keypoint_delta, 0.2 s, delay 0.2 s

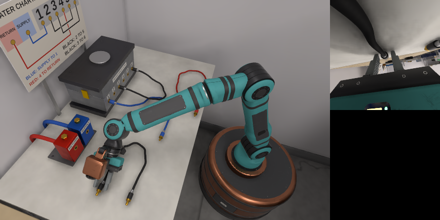R -196 806 296, -23 62 -75, 96 0 -29, 33. Camera 821, 5 76 65, 100 -6 0

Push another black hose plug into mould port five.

R500499500532501491469501511
